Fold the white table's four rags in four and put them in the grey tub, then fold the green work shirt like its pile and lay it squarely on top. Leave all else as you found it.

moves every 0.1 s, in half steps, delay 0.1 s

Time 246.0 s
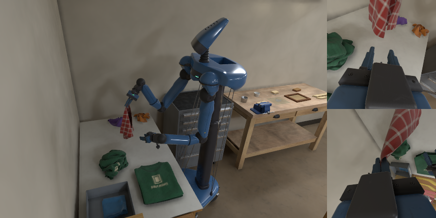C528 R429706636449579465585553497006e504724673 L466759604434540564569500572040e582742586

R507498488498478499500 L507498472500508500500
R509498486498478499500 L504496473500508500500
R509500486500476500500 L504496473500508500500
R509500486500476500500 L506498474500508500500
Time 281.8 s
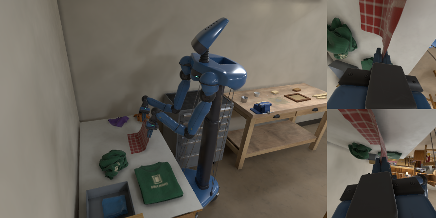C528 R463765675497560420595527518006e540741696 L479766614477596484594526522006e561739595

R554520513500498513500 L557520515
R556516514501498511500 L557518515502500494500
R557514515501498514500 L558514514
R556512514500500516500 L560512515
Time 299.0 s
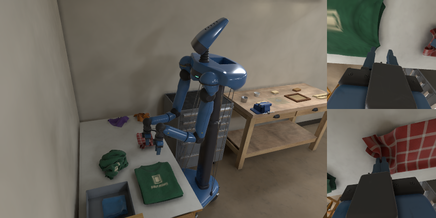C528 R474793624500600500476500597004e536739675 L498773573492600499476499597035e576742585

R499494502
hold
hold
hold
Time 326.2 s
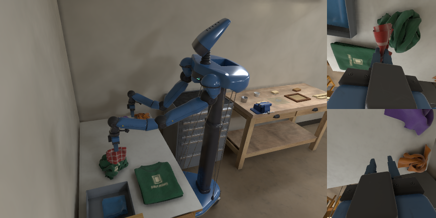C528 R432766698500600500475500597035e508728686 L425743538500600500469500595012e503692556

B514560499
B514561500
B514559500
B512555499
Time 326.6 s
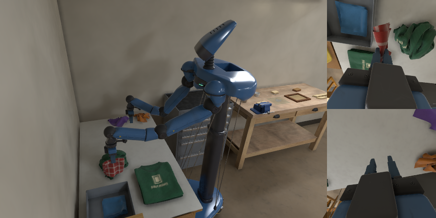C528 R433766670500600501475499597035e508728659 L426743510500600500469500595012e504692529

B511549499
B509541500
B507530500
B504518500
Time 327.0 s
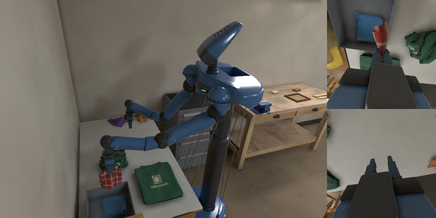C528 R434765649500600501476499597035e509728637 L426744488500600501469499595012e504692507

hold
hold
hold
hold
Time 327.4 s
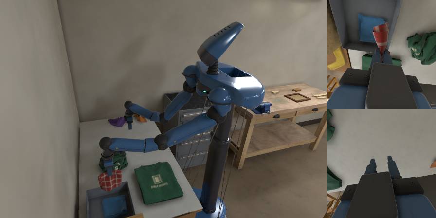C528 R434766647500600501476499597035e509728632 L426743487500600500469500595012e504692502

hold
hold
hold
hold
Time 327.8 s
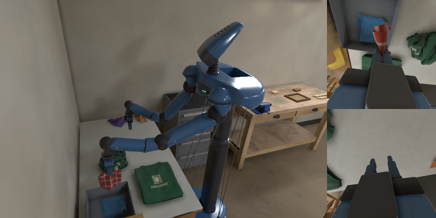C528 R434765646500600501476499597035e509728632 L426743486500600500469500595012e504692502

hold
hold
hold
R501502498 L501504498
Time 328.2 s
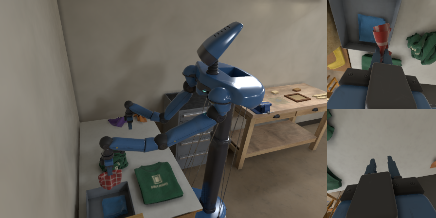C528 R434766647500600501476500597035e509728632 L426743487500600500469500595012e504692502

R501514498e500516500 L500516497e500516500
R501532498e500534500 L501532498e500534500
R500546500e500542500 L500544500e500544500
R499552502e501542498 L499552502e500542500
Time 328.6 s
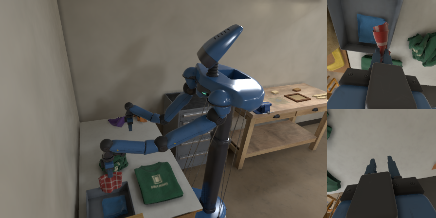C528 R434771646500600501476499597035e510732632 L427748486500600500469500595012e504696502

R499548502e501542498 L500546500e500540500
R500540500e500540500 L502538501e500542500
R501536498e500540500 L501536498e500540500
R501528498e497540500 L501532498e500538500
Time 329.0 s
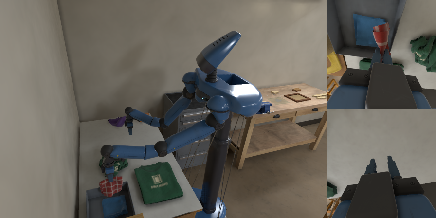C528 R434781647500600501476499597035e510741632 L426759487500600500469500595012e505705502

R500516500e497530500 L500516500e498528499
hold
hold
hold
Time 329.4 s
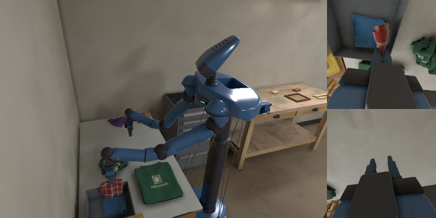C528 R433784647500600501476499597035e509747632 L426762486500600500469500595012e504711502

R503500500
hold
hold
hold
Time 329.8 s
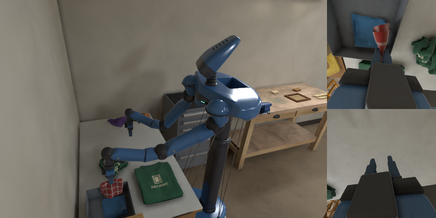C528 R434784647500600501476499597035e509747632 L426762486500600500469500595012e504711502

hold
L500516490
L502530478500498500500
L505534471
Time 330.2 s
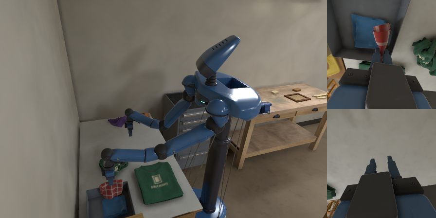C528 R434784647500600501476499597035e509747632 L426764485500600500469500595012e504711502

L508532468
L511532468
L514530467
L514528467
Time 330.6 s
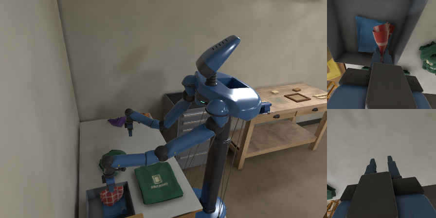C528 R434784647500600501476499597035e509747632 L428772478500600500469500595012e505711498

L511528468
L511528468
L511528468
L512528466
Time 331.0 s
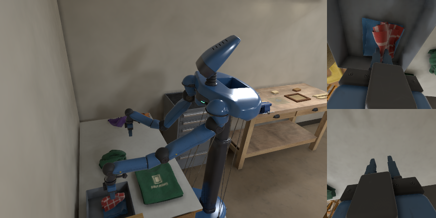C528 R434784647500600501476499597035e509747632 L431778471500600500469500595012e507712495

L512528466
L511528468
L511528465499500502500
L511526465498500506500
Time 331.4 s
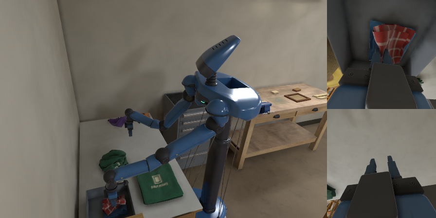C528 R434784647500600501476499597035e509747632 L433785463500600500469500595012e507709491

L508528465497500507500
L509530464495500509500
L508524468495500509500
L505516481498500506500
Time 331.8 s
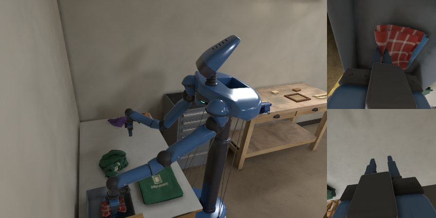C528 R434784647500600501476499597035e509747632 L435791455494600498469500595012e509712487

L501504493
hold
hold
L502498501500500500533
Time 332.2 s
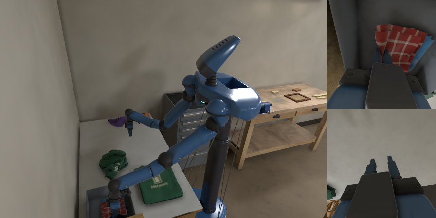C528 R434784647500600501476499597035e509747632 L436793454493600497469500595012e511714486

hold
L500500500
hold
hold
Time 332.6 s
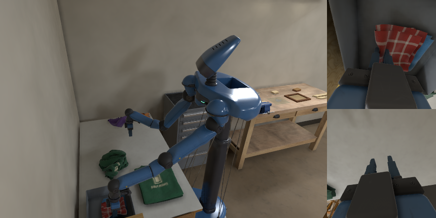C528 R434784647500600501476499597035e509747632 L436792454493600497469500595023e511714487

hold
hold
hold
hold
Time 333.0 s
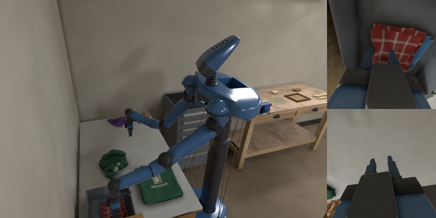C528 R434784647500600501476499597035e509747632 L436792454493600497469500595045e511714486

hold
hold
hold
hold
L503474493502500494500
